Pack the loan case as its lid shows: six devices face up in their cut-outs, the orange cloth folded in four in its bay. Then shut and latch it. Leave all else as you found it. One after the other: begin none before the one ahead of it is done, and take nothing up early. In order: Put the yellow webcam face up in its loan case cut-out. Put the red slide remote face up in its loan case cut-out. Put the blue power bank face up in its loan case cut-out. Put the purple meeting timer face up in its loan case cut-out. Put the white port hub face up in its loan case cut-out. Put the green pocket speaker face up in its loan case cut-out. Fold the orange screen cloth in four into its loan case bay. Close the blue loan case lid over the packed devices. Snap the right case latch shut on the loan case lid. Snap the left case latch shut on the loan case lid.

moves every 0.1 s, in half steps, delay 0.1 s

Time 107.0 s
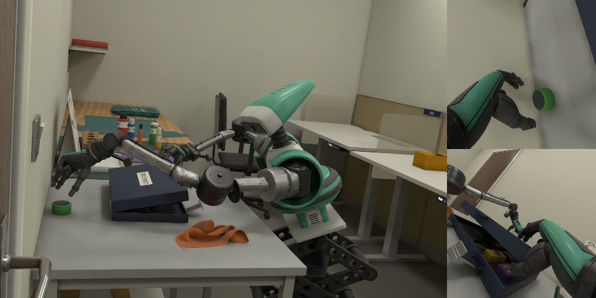C511 R459607708464558427474418448056t514511624i523582625m507582625r490540566l479539559e534581818 L393610616460582459571500430080t515501625i524406626m507405625r490460566l479461560e507593610

Rt501502500
L501500498
hold
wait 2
Rt501501500 L498532495t500498500i500502500m500503500
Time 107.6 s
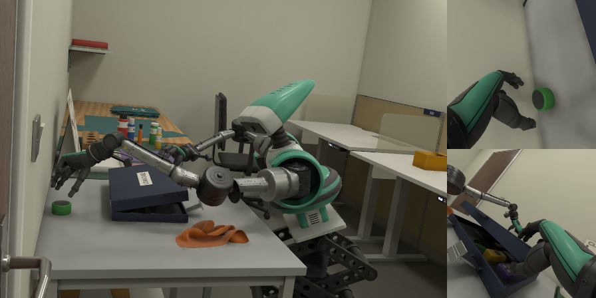C511 R459608708464558427474418448055t515512624i523582625m507582625r490540566l479539559e534581818 L393611615460582459571500430080t515501625i524406626m507405625r490460566l479461560e507594610

L495562492t500497500i499500500m500502500
L495566492t500487501i499505501m500507500r500499498l500500498
L497544497t499498500i500502500m500502500r500499500l500500499
Rt501501501 L502520501t500492500i500504500m500505500r500500499
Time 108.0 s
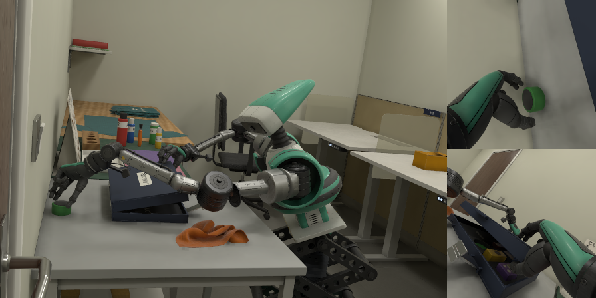C511 R459608708464558427474418448055t515511624i523582625m507582625r490540566l479539559e534581818 L392620614460582459571500430073t515496625i523408626m507409625r490460566l479461559e507598610

Lt500504499i500497499m500499500r500500501l500500501
L502500501t500501500i500499500m500501500
Lt500501500i500501500m500503500r500500501
Lt500493500i500508500m500509500
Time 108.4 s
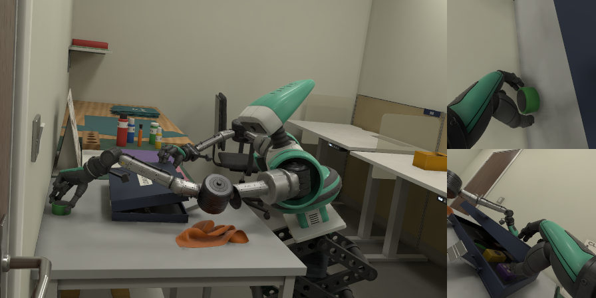C511 R459608708464558427474418448057t515510625i523582625m507582625r490540566l479539559e534581818 L392623614460582459571500430069t515494625i524409626m507411625r490459566l478461559e508599610

Rt500503500 Lt500491500i500510500m500512500
Lt500491500i500510500m500511500
Lt500497500i500510500m500505500
Lt500491499i500502500m500504499r500500499l501500499
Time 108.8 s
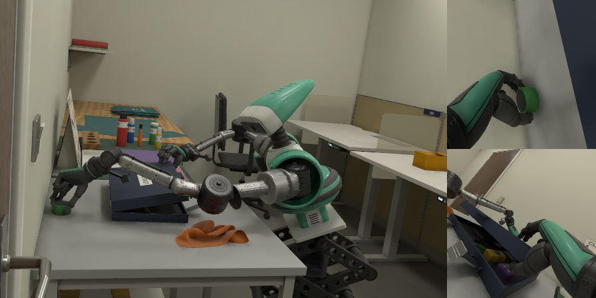C511 R459608708464558427474418448056t515510625i523582625m507582625r490540566l479539559e534581818 L392623614460582459571500430053t515488625i524419626m506421626r490460566l478461560e508599610

Rt501503499 Lt501478496i499506499m499509497r500500497l501500497
Lt502467492i499511498m499514495
Lt502470493i499513498r500500497l501500497
Lt502468492i499518497m500519495r500500497l501499497
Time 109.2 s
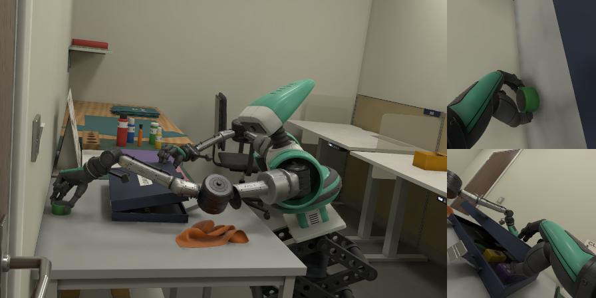C511 R459608708464558427474418448055t515512624i523582625m507582625r490540566l479539559e534581818 L392623614460582459571500430050t516485624i523419626m506422625r490460564l479461557e508599610

hold
Lr500500497l500500498
Rt501502501 Lt501469493i498516498l500500498
Lt501471493i498515498m500517495r500499497l500500498
Lt501472494i499514498l500499498
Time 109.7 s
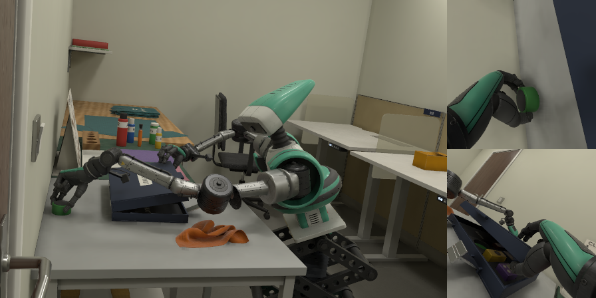C511 R459608708464558427474418448055t515512624i523582625m507582625r490540566l479539559e534581818 L392623614460582459571500430050t515486625i524420626m506422626r490460559l479460553e508599610

Lt501473494m500516496r500499498
Rt500502500 L502496501t501474495i499513498m499515496r499499498l500499499
Lt501475495l500499499
Li498512498r500499499
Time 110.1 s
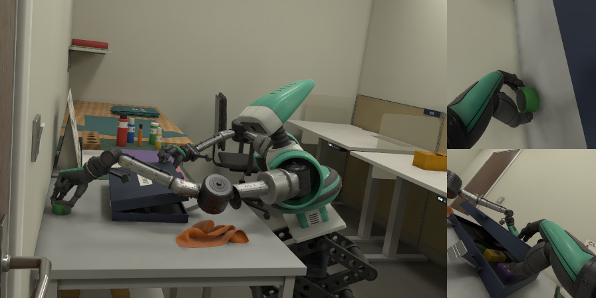C511 R459608708464558427474418448056t515511625i523582625m507582625r490540566l479539559e534581818 L392623614460582459571500430050t515486625i524420625m506422626r490458556l478459551e508599610

Lm500514496r500498499
hold
Lt501473494i499513498m500515496e503488492
Le504478489
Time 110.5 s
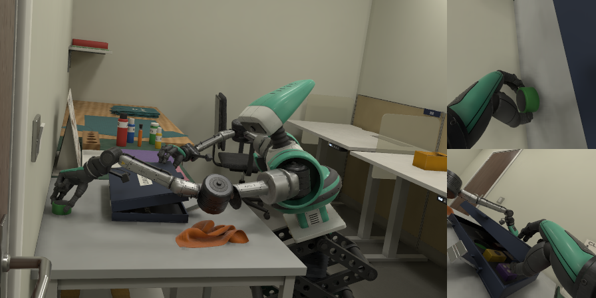C511 R459608708464558427474418448056t515511625i523582625m507582625r490540566l479539559e534581818 L392623614460582459571500430050t515486625i523420625m506423626r490457556l478459551e508599610

Le505472487
Le504472489
Le503472491
Le505472493
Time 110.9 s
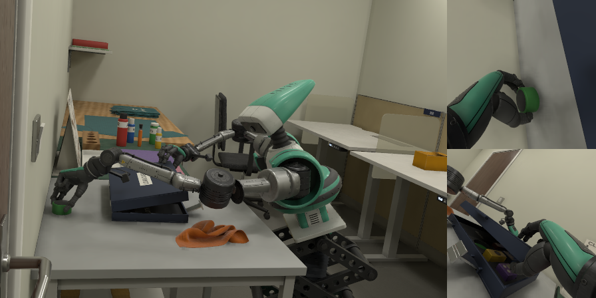C511 R459608708464558427474418448056t515511625i523582625m507582625r490540566l479539559e534581818 L392623614460582459571500430050t515486624i524420625m506423626r490457556l478459551e509594607

Rt501502500 L502498501e504472495
Le504472495
Le503474497
hold
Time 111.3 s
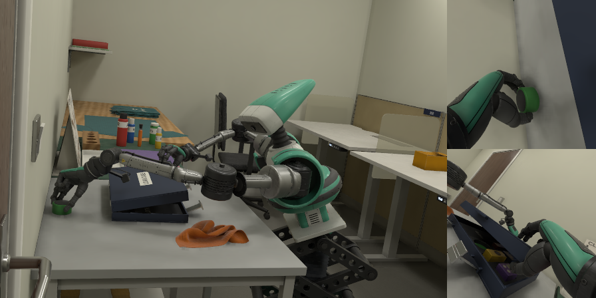C511 R459608708464558427474418448055t515511624i523582625m507582625r490540566l479539559e534580818 L392623614460582459571500430050t515486624i524420625m506423626r490457556l478459551e509589606

hold
hold
hold
L502474501
L503448499
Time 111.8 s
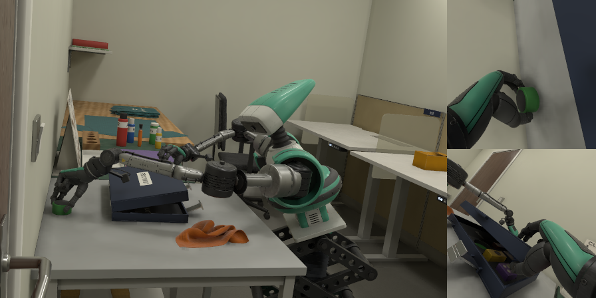C511 R459608708464558427474418448056t515511624i523582625m507582625r490540566l479539559e534580818 L392623614460582459571500430050t515486624i524420625m506423626r490457556l478459551e510587606

L512418496
L525408490
L548424479500496500500e538466454
L572452471500492500500
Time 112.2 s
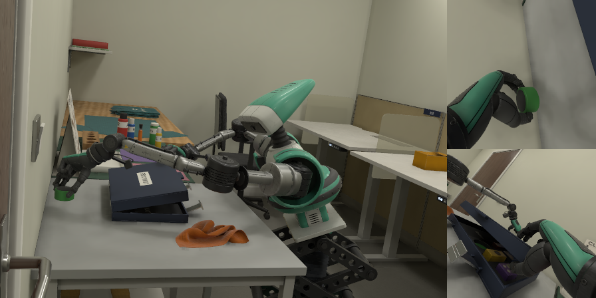C511 R459608708464558427474418448056t515511624i523582625m507582625r490540566l479539559e534580818 L394609613460582459571500430050t515486624i524420625m506423626r490457556l478459551e511582605

L592478463500488500500
L602492458500486500500
L607498456501486498500
L609500457501486498500
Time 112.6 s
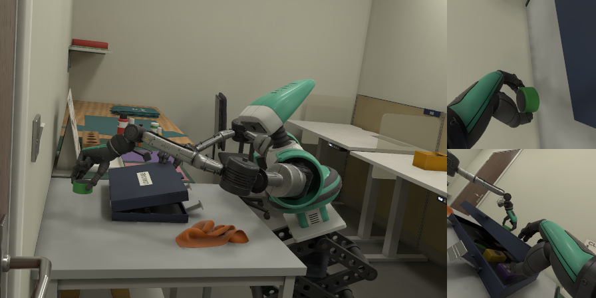C511 R459608708464558427474418448056t515511624i523582625m507582625r490540566l479539559e534580818 L411602607462582456576501435050t515486624i524420625m506423626r490457556l478459551e525579589

L609500457501486498500e592506444
L607500456501484498500
L607500456501484498500
R500494500502502501500t500502499 L607500456501486498500
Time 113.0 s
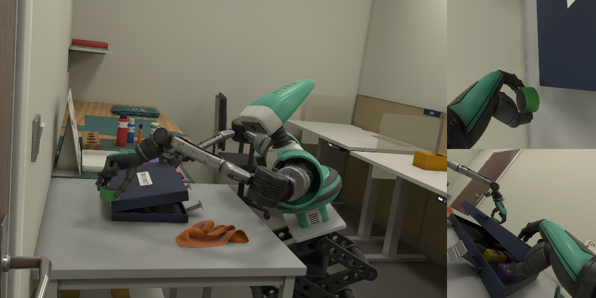C511 R459608708464558427474418448055t515511624i523582625m507582625r490540566l479539559e534580818 L434602598467582453582501443050t515486624i524420625m506423626r490457556l478459551e544581577

R492468497504510499500 L609500457499486497500
R487442495508518496500 L602500460499486497500
R485438495508518496500 L566498475501490498500t500472494m500516495
R488450493506516496500t501502501
